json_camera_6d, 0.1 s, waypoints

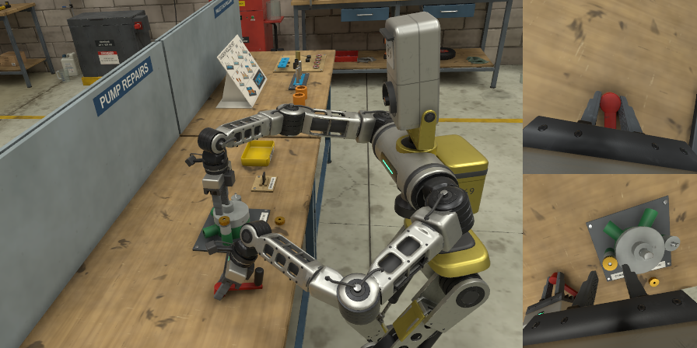R -113 91 1288, 8 85 51, 25 -52 82, 44. L -109 304 1182, -46 76 46, 5 -49 87, 31. Base. Camera 1725, -8 -85 -51
{"right": {"position": [-0.113, 0.091, 1.288], "rotation": [-0.967, -0.065, 0.248, 0.245, -0.516, 0.821], "gripper": 0.044}, "left": {"position": [-0.109, 0.304, 1.182], "rotation": [-0.888, -0.420, -0.189, 0.047, -0.491, 0.870], "gripper": 0.031}, "base": [0.000, 0.000, 0.000]}

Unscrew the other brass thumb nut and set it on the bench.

{"right": {"position": [-0.111, 0.123, 1.308], "rotation": [-0.969, -0.053, 0.240, 0.233, -0.516, 0.824], "gripper": 0.043}, "left": {"position": [-0.108, 0.304, 1.181], "rotation": [-0.889, -0.417, -0.188, 0.047, -0.491, 0.870], "gripper": 0.021}, "base": [0.000, 0.000, 0.000]}
